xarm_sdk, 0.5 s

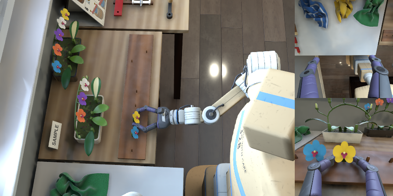R 469 -261 24, 98 -3 -21, -3 -100 0, 27, tips 0 -22 146, 0 22 146. L 453 280 388, 0 0 -100, 0 -100 0, 126, tips 0 75 146, 0 -74 147. Base. Camera 322 420 1664, 6 -43 -90, -100 -3 -5
right.set_servo_cartesian([469.4, -261.3, 24.3, 179.6, -77.7, -1.3])
right.set_gripper_position(185)
right.move_thumb(0.0, -22.0, 146.1)
right.move_index(0.0, 22.0, 146.4)
left.set_servo_cartesian([452.6, 280.1, 388.4, -180.0, -0.2, 0.0])
left.set_gripper_position(850)
left.move_thumb(0.0, 74.5, 146.0)
left.move_index(0.0, -74.1, 146.5)
base.move(0.0, 0.0, 0.0)

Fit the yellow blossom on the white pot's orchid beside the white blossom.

right.set_servo_cartesian([468.9, -261.1, 23.8, 179.7, -77.7, -1.4])
right.set_gripper_position(108)
right.move_thumb(0.0, -14.9, 146.1)
right.move_index(0.0, 15.5, 146.5)
left.set_servo_cartesian([452.6, 280.1, 388.3, -180.0, -0.2, 0.0])
base.move(0.0, -0.2, 0.0)
